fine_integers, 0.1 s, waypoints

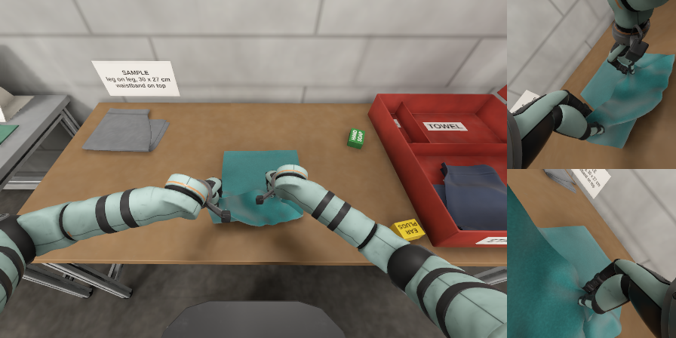R 499 -56 848, -1 0 -100, 98 21 -1, 3, tips 13 26 105, 18 41 105, 3 42 105. L 408 100 934, 0 0 -100, -98 17 0, 0, tips 14 -30 105, 18 -43 106, 4 -37 104. Base. Head 0 49. Camera 91 1 1467, 63 0 -78, 0 -100 0
49872,-5640,84825,-19720,-24440,104,271,1332,2632,10472,1800,4141,10529,336,4185,10472,40804,10008,93393,-20202,24057,-71,0,1416,-3041,10540,1812,-4323,10584,354,-3698,10439,0,0,0,11,8484

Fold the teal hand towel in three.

49872,-5640,85225,-19725,-24444,101,0,1819,6813,8065,1366,1348,8729,461,2849,9663,40809,9975,93400,-20215,24085,51,32,1939,-7271,7853,1435,-1586,8961,490,-2611,9630,1,-97,-1,34,8471
